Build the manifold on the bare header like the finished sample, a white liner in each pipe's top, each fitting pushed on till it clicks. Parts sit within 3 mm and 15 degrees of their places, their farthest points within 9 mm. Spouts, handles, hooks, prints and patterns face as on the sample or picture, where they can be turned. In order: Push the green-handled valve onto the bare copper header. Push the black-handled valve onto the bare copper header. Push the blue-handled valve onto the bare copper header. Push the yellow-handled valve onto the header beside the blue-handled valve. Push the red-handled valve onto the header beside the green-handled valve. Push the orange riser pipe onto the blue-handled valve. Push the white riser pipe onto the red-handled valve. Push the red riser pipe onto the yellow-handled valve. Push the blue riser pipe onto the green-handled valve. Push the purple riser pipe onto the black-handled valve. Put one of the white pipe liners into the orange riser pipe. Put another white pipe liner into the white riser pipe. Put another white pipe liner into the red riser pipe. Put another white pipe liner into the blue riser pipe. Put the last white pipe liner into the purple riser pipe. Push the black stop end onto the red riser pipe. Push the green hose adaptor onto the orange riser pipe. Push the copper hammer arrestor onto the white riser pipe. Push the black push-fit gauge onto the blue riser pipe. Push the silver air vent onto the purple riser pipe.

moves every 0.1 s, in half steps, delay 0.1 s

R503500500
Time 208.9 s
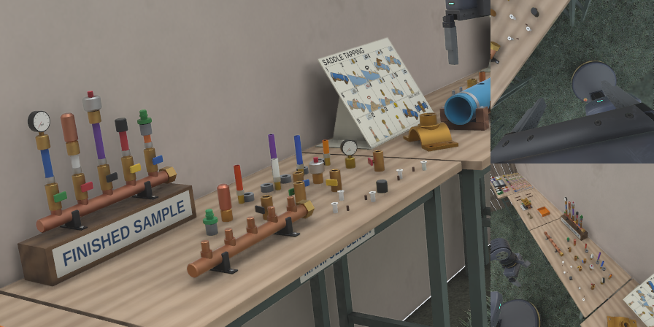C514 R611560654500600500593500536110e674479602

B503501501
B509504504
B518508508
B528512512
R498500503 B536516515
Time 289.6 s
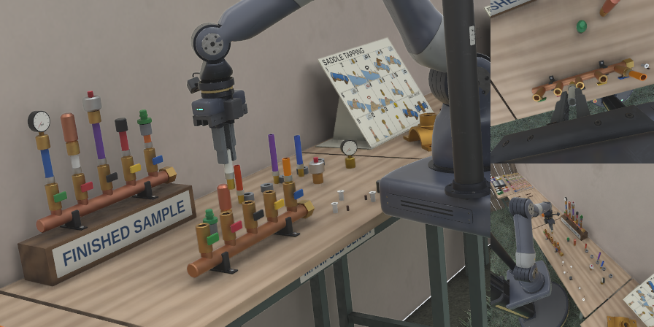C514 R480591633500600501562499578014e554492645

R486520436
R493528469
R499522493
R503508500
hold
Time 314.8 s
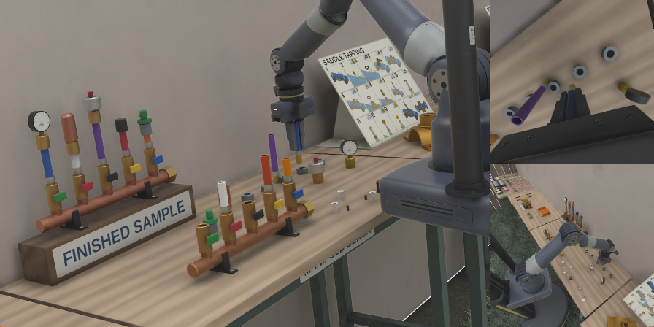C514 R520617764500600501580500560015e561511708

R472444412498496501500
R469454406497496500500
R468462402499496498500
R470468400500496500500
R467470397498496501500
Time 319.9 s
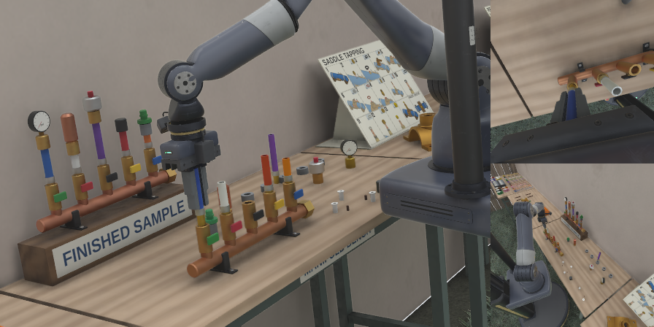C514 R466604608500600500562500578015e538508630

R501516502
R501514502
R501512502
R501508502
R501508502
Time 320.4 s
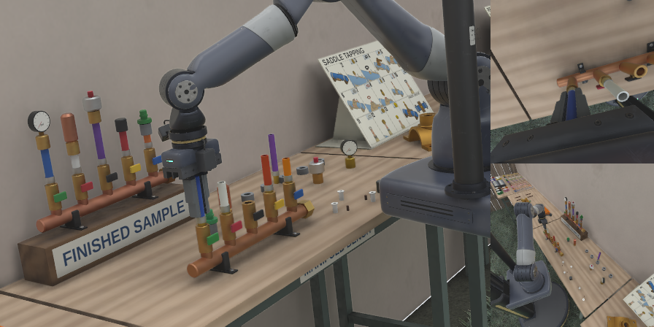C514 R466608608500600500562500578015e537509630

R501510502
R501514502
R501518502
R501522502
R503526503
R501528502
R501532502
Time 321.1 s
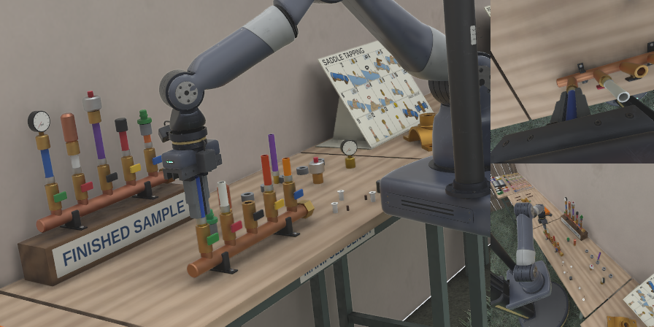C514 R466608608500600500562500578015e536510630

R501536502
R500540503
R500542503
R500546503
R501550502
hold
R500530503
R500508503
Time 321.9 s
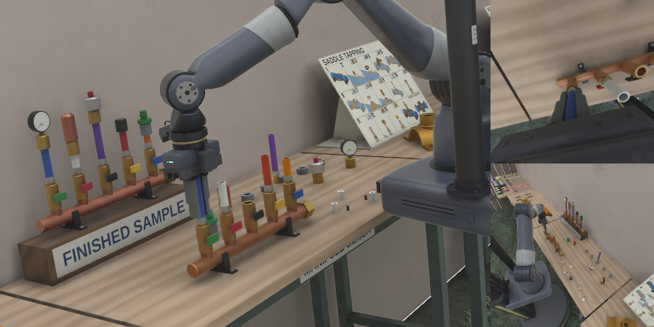C514 R466608608499600500562501578015e536510630

R500504503
R500502503
hold
hold
R501498502500500500500
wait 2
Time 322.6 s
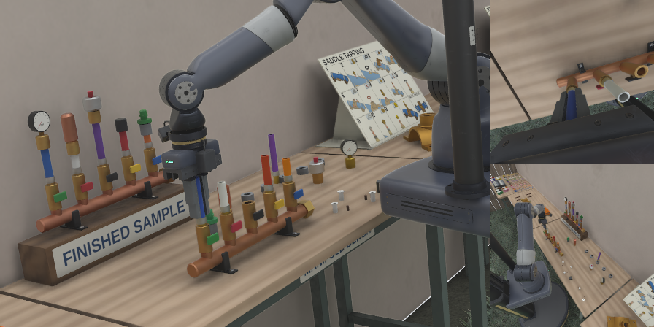C514 R466608608500600500562500578015e537509630

hold
R501498502500500500523
hold
hold
hold
hold
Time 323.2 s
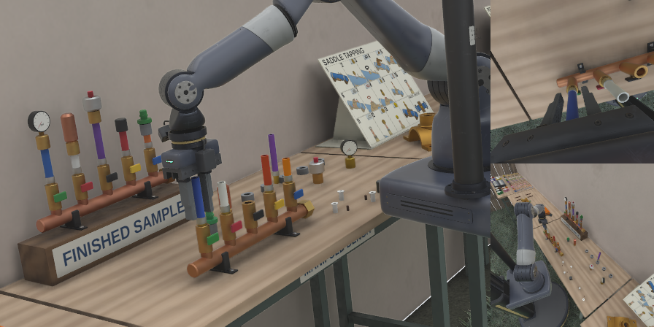C514 R466608608500600500562500578038e537509630

hold
R503492500
R501472502
R501446502
R501418502
R502406506
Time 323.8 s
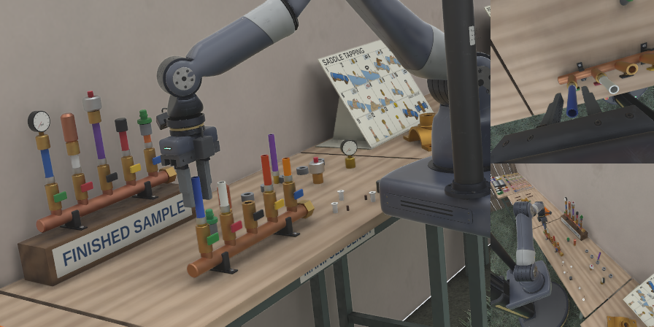C514 R466600608500600500562500578038e539507631

R505416522
R511440545
R520466574
R526488595
R528500604
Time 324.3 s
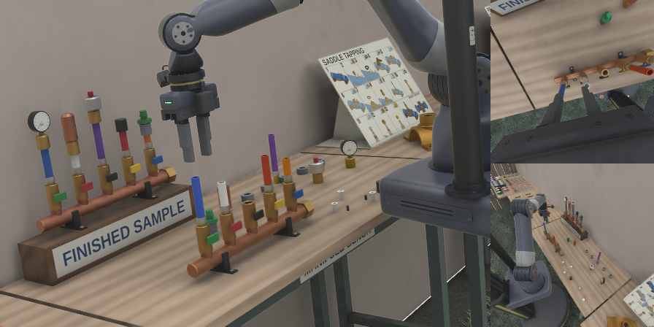C514 R469583621500600500562500578038e546499637

R528506604
R528508606
R530508605
R527508602
R528508604
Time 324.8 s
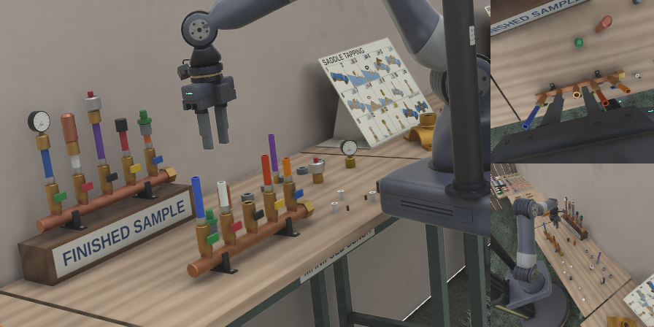C514 R477585649500600499562501578038e553492649

R530508605
R530508605
R527508605
R528508604
R530508605
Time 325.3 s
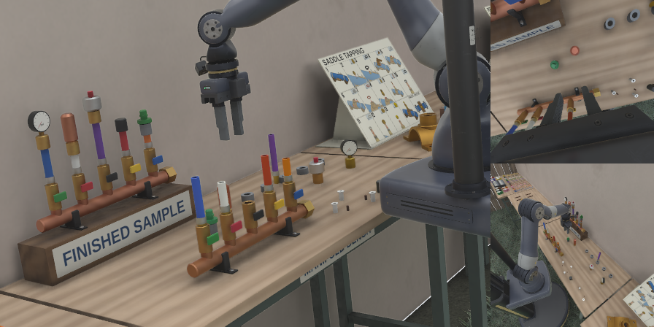C514 R484588678500600499562500578038e556491660

R530508605
R529508601
R527508602
R528508604
R530508602500502500500
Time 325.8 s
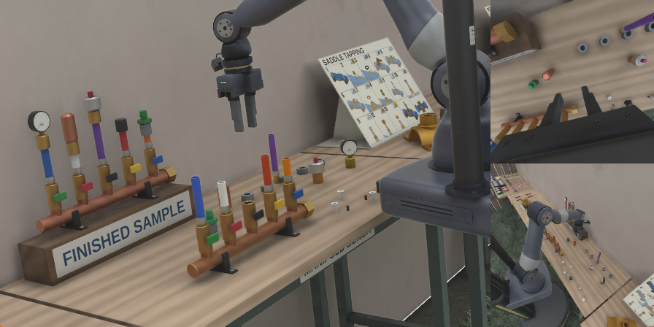C514 R491590706500600499562500579038e558492672

R528508604
R528510604
R529508601
R530508602
R529512601
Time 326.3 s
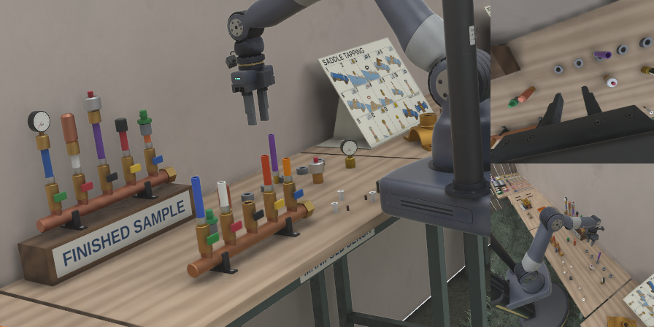C514 R499593735500600499563501578038e558497686

R528518596
R523528585
R518534563
R514534535
R507524512
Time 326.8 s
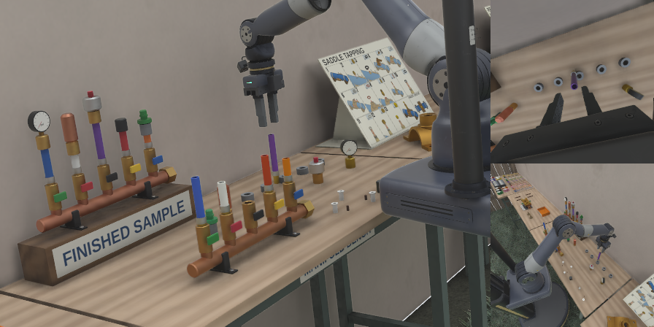C514 R505600757500600499563501578038e557507700

hold
hold
hold
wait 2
R502500499
hold
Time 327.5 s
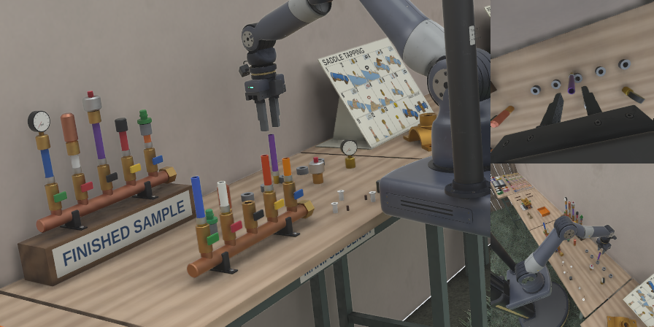C514 R505602758500600500563500578038e556508701

R500500497
hold
hold
R503498497
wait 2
R503506500501500502500
R503516500503500500500
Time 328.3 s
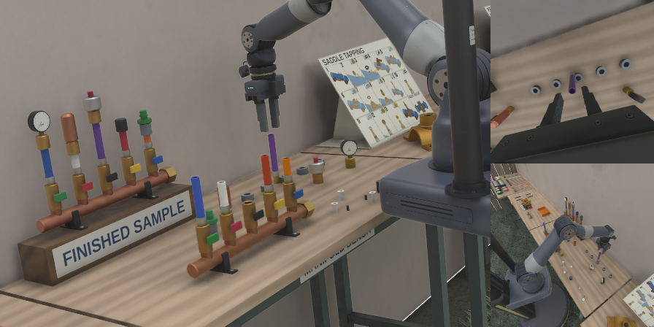C514 R505603757500600500563500578038e556508701

R502538499
R502558499
R503566500
R503566500
R502556499
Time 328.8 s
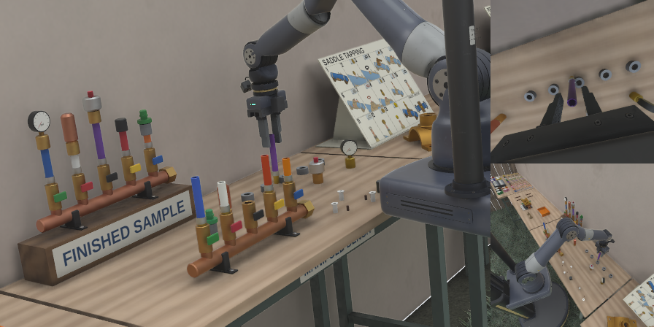C514 R505615757500600501563499578038e553513704

R502548499
R502532499
R503516500
R502506499
R502502499
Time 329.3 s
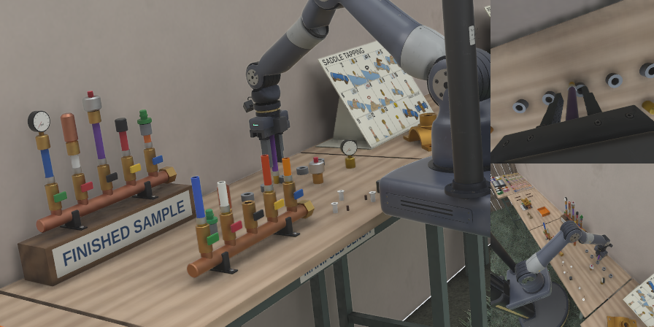C514 R505626757500600501563499578038e551518707

hold
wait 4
R501496502
hold
hold
hold
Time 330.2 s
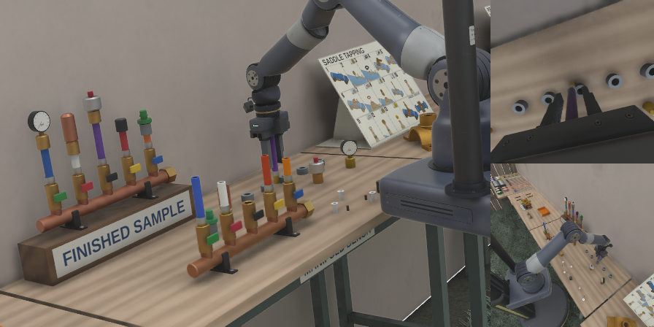C514 R505626758500600501563499578038e551518707

R502498499500500500462
hold
hold
hold
hold
hold
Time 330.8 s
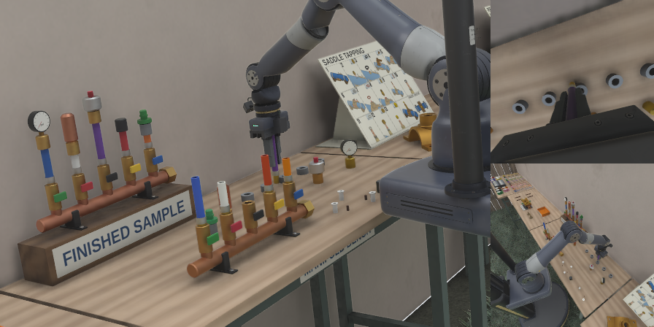C514 R505626757500600501563499578016e550518707

R503490500
R503468500
R502442493
R499420477
R497412458
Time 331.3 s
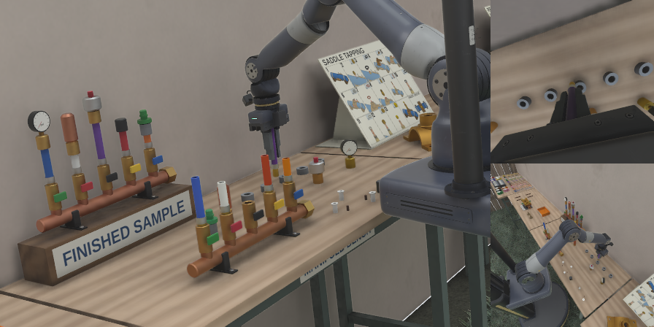C514 R505620757500600501563499578015e552515705

R494416440
R492428424
R491438414
R490448410
R489454405498500501500
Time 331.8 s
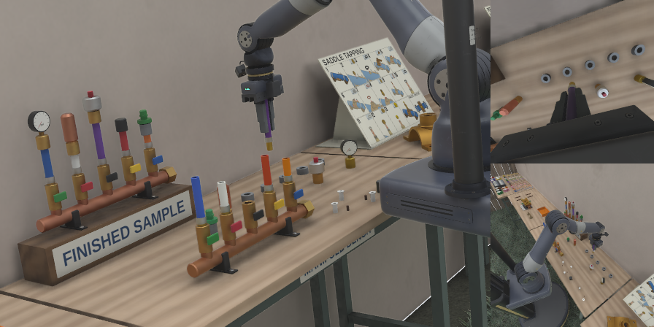C514 R503599740500600501563499578015e558500690

R488458401
R490462400
R490466402
R490468400
R489468398
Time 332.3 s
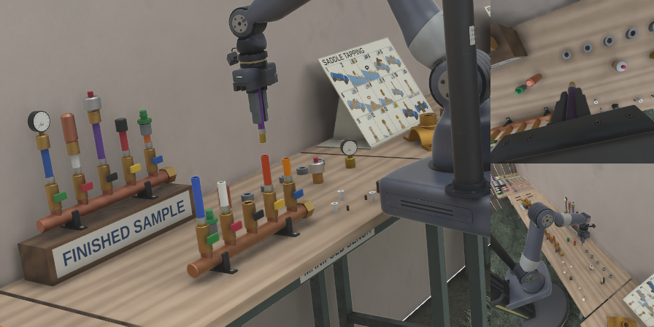C514 R499589713500600501563499578015e563490674

R490468400
R489468398
R490470400
R490472400
R490474400
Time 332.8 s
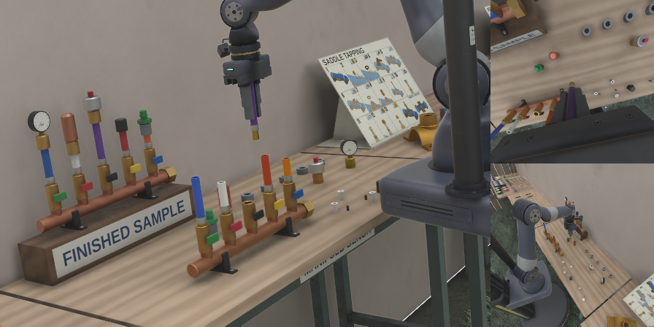C514 R495580685500600501563499578015e568485662

R489478398
R489484398
R489494398
R489506395
R489526405
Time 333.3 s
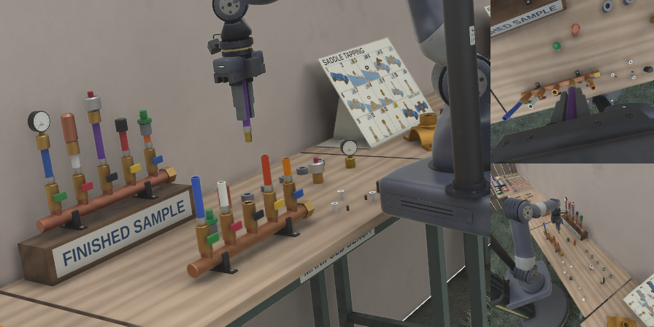C514 R492576656500600501563500578015e569484653

R491550417
R492566434
R496574457
R499568480
R502550493
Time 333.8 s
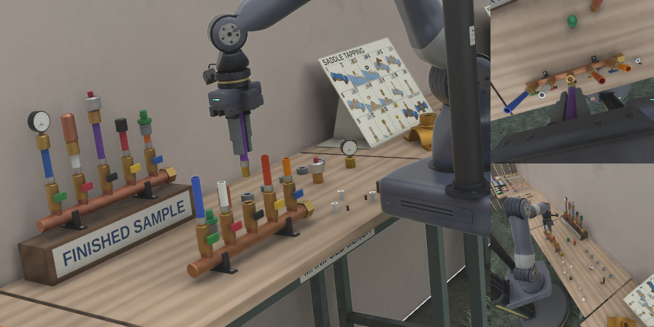C514 R489590636500600501563500578015e560488645

R502530499
R501512502
hold
hold
hold
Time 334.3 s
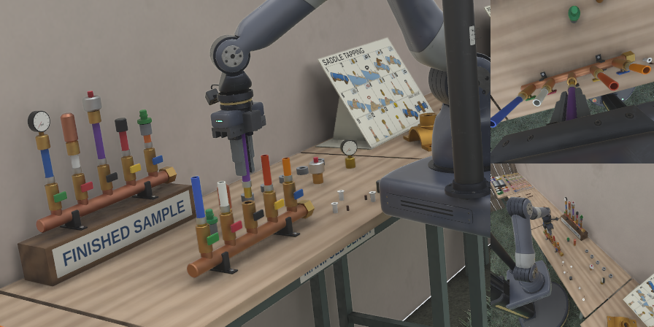C514 R489598635500600500563500578015e557490644

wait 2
R500506503497500497500
R497514505496500495500
R498514504
R501510502
R503512500
R501514502
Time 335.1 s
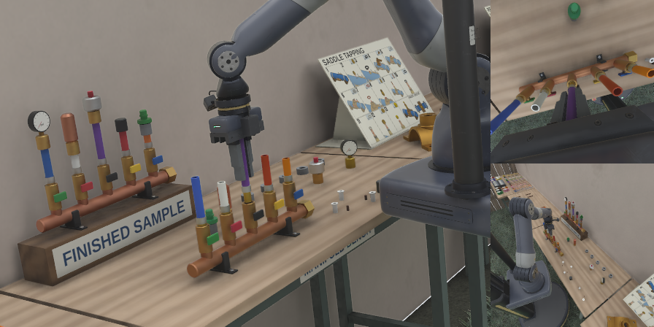C514 R488601635502600498563500578015e554492645

R501512502
R501512502
R501510502
R503508500
R503508500
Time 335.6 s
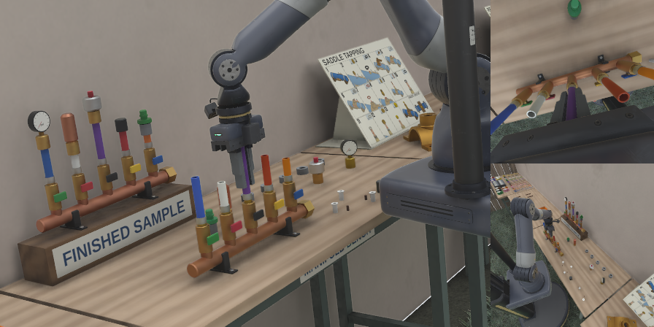C514 R488605635502600498563500578015e552493644

R503510500
R501514502
R501518502
R503522500
R503526500
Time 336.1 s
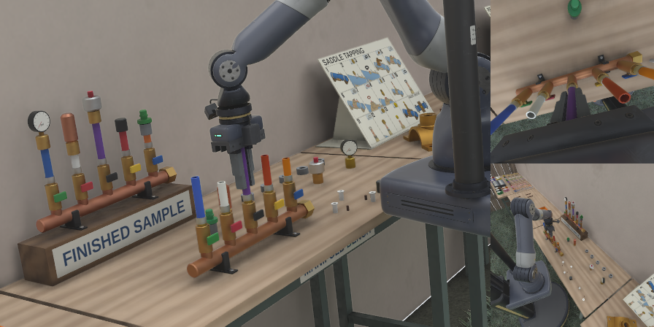C514 R488605635502600499563500578015e551494644

R501528502
R501532502
R501536502
R501540502
R501542502
hold
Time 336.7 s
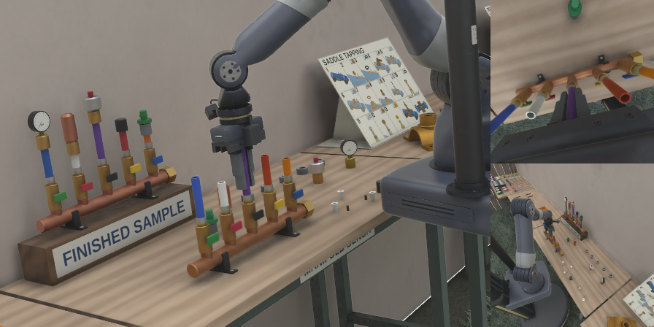C514 R488605635501600499563500578015e551494644

R501526502
R501510502
R501506502
R501504502
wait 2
R501498502
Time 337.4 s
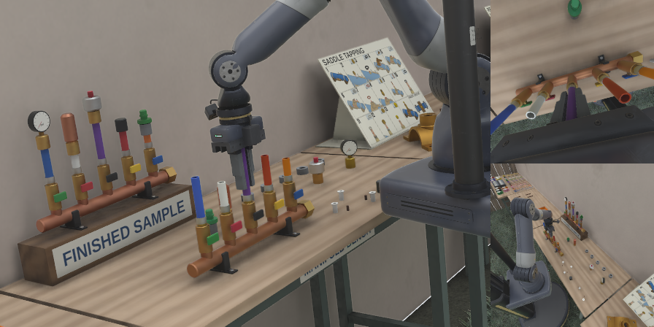C514 R488605635502600499563500578015e552494644

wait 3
R501498502500500500523
hold
hold
R503500500
hold
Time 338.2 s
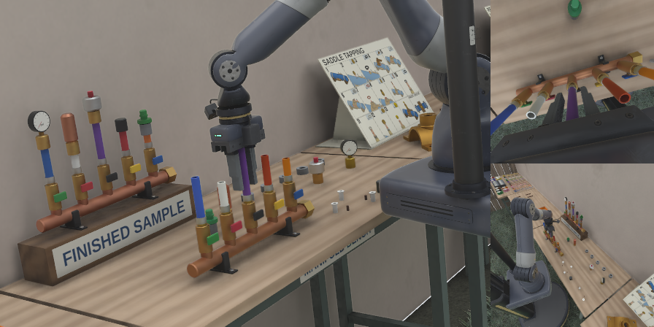C514 R488605636502600499563500578038e552493644

hold
R501492502
R501474502
R503450500
R502424499
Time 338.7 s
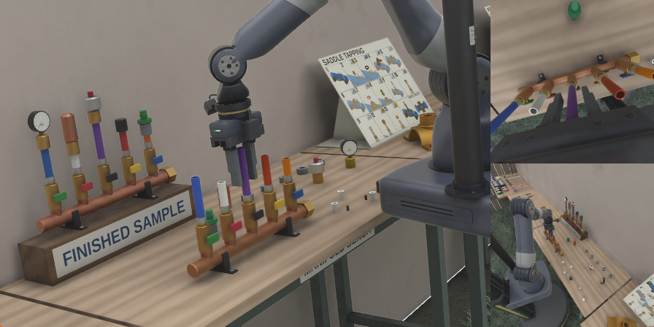C514 R488601636502600499563500578038e553493645

R504410502
R508412506
R519430520
R540460542
R561488561
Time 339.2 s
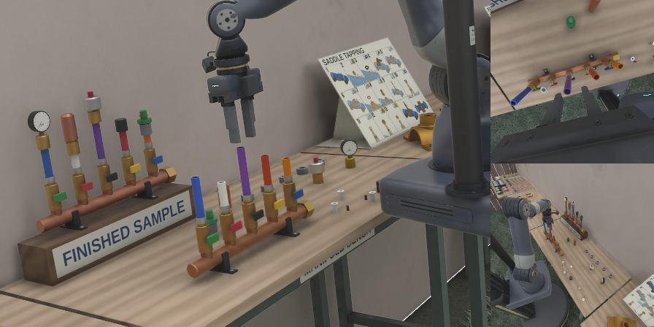C514 R491581638501600499563500578038e564486647

R570508569
R571520571
R571528571
R570534569501498502500
R569540568
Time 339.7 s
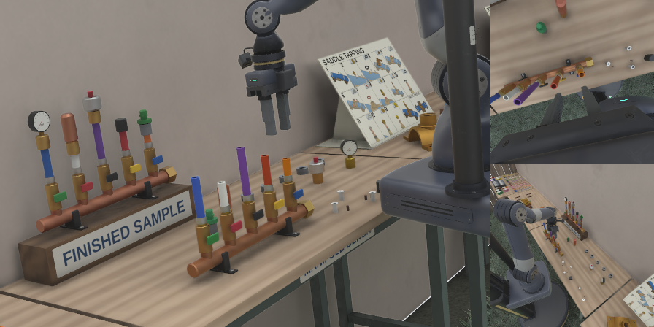C514 R510585657501600498563501578038e578481652

R567546566
R563554564
R558564558503500500500
R550572552
R545582546
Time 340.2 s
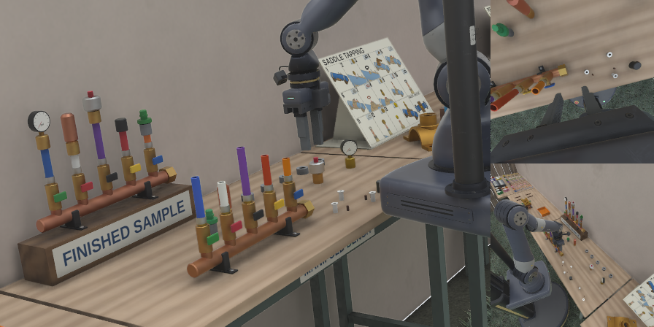C514 R526600674500600499562500579038e582480657

R538590536501500502500
R526590525
R516582516
R510570510
R507548505
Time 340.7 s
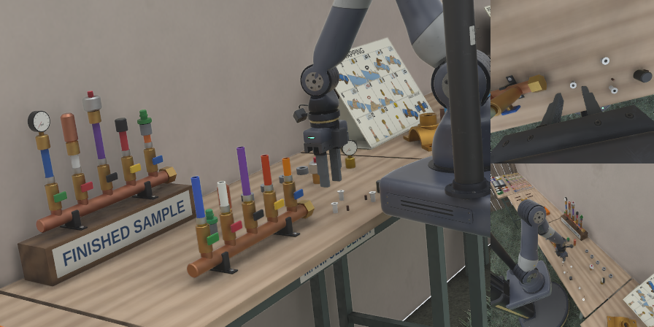C514 R534624681500600500562500579038e566487667

R503528500
R502512499
hold
hold
hold
hold
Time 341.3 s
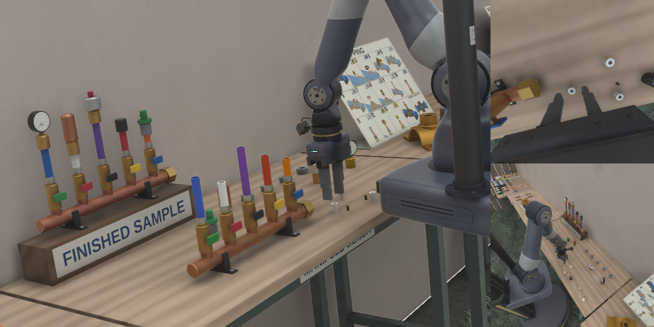C514 R534630682500600500562500579038e558491671

R503510500
R502522499502502499500
R502520499
R500512500
R503506500
hold
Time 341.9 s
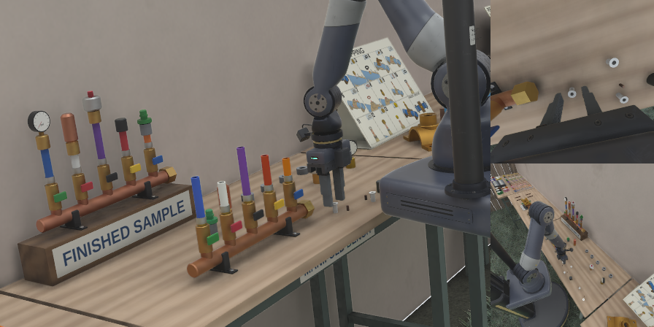C514 R534634682500600501563499578038e554494672

hold
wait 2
R501500502498500501471
hold
hold
R502498499
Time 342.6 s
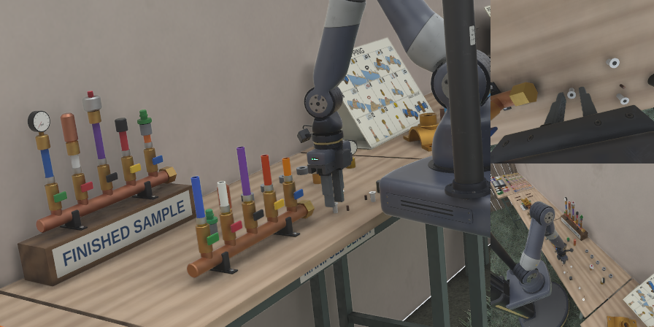C514 R534634682500600500563500578024e554494672

hold
hold
R500486500501500502494
R500464500501500502504
R495440494
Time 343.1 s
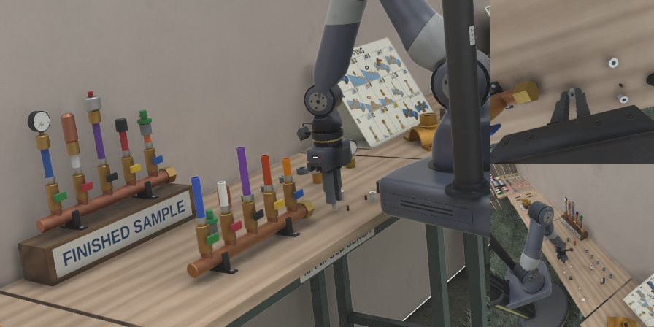C514 R534632682499600501563500578015e555493672

R484418487
R474406478
R465406470
R459412466
R452412464
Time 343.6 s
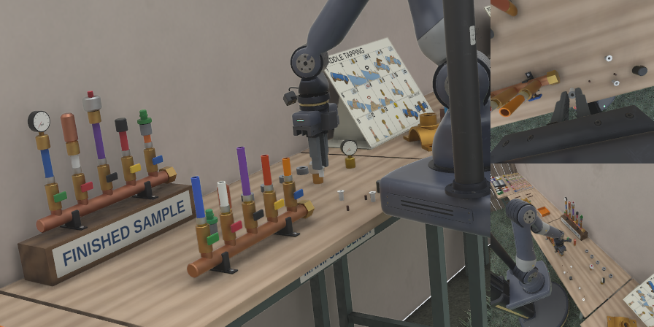C514 R527609676499600501563500578015e573483661

R450418461
R447422458
R451442460
R456472466
R470498476
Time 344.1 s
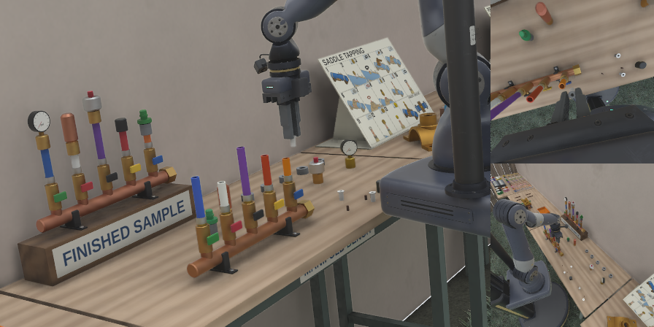C514 R513589665499600501563500578015e581480655

R485518489
R497522497
hold
hold
R501498502
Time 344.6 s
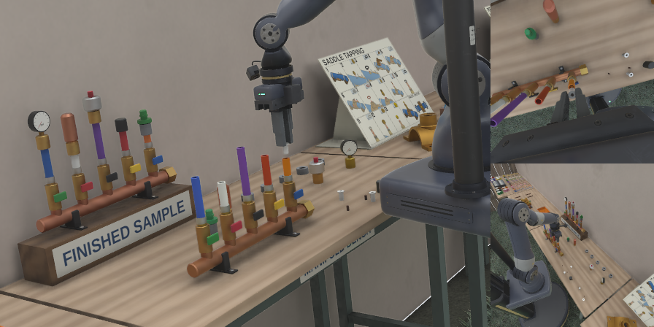C514 R510592663499600500563500578015e576482654

hold
hold
hold
hold
hold
R501500502
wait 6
R501506502
R500514503499500498500
R498514501
R500512500
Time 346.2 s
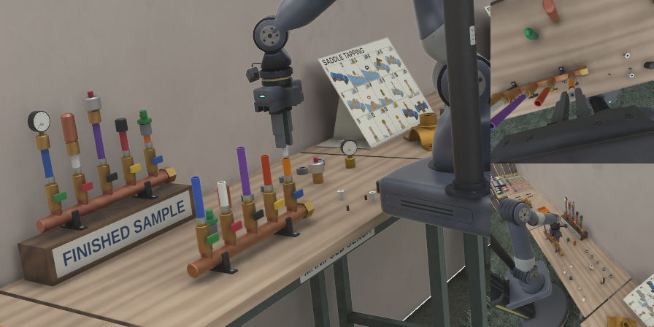C514 R510594663500600500563500578015e575482655

R503512500
R503516500
R503522500
R503520500
R503520500
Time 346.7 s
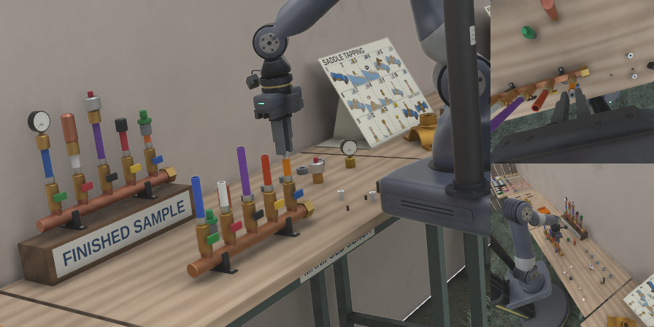C514 R510598663500600500563500578015e572483655

R503520500
R503518500
R503516500
R503510500
R503504500
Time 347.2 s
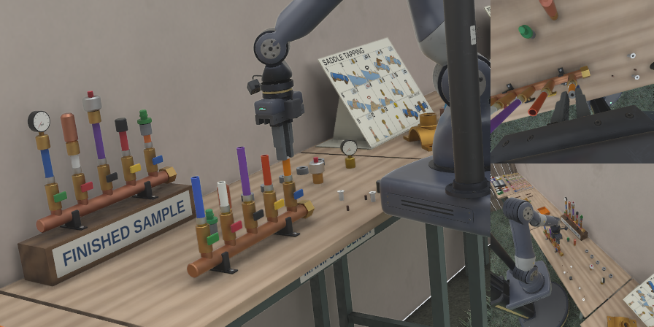C514 R510600663500600500563500578015e570484655

R503502500
hold
hold
R501500502
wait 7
R501500502500500500523
hold
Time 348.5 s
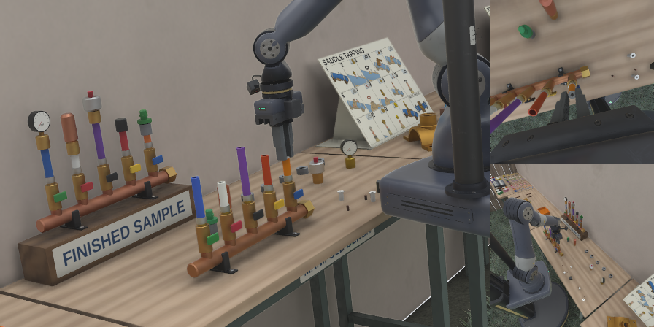C514 R510600663500600500563500578015e570484655

hold
R503498500
hold
hold
R501494502
R505478503
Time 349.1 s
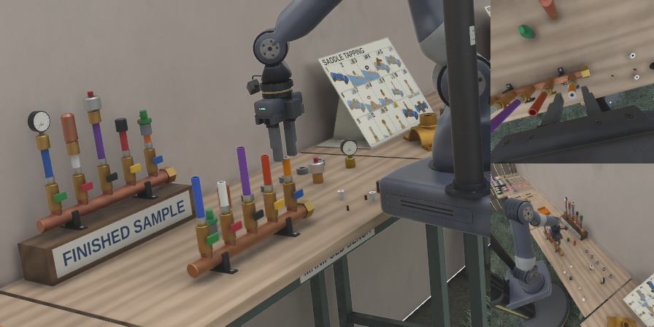C514 R510600663500600500563500578038e570484655

R510464510
R524470529
R536486550
R548514564
R554536572
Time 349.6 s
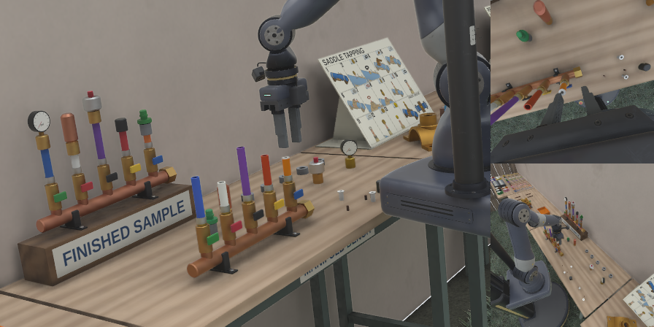C514 R514594669500600500563500578038e577481656

R554552572
R552556569
R552560569501498502500
R552562569
R551564565
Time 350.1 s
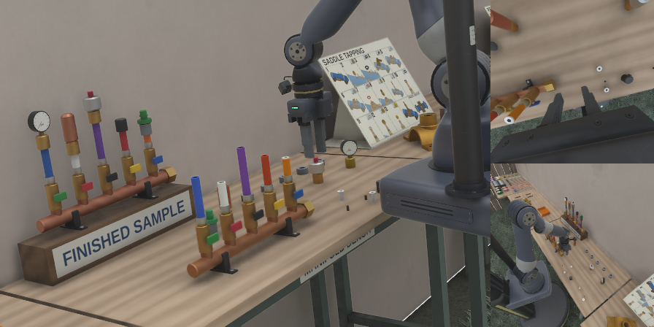C514 R529608688500600499562501578038e575483665

R548568561
R535566549
R526560535
R517546520
R509530508
